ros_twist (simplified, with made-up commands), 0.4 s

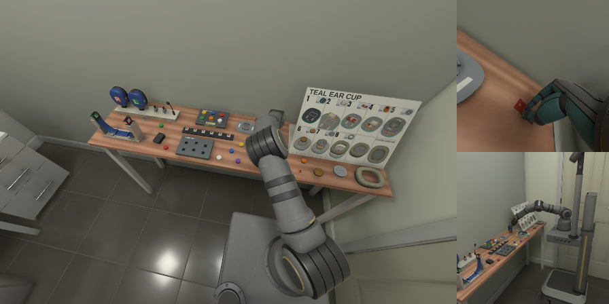R 647 58 773, 0 0 -100, 94 -34 0, 2, tips 13 29 105, 13 51 106, 5 37 58. Base. Camera 9 173 1476, 54 10 -83, 19 -98 0

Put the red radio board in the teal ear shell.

twist: {linear: {x: -0.003, y: 0.001, z: 0.034}, angular: {x: 0.00, y: 0.00, z: 0.01}}
gripper: {position: 0.000}
thumb: {thumb_x: 0.000, thumb_y: 0.000, thumb_z: 0.000}
index: {index_x: 0.000, index_y: 0.000, index_z: 0.000}
middle: {middle_x: 0.000, middle_y: 0.000, middle_z: -0.003}
cmd_vel: {linear: {x: 0.000, y: 0.000}, angular: {z: 0.000}}
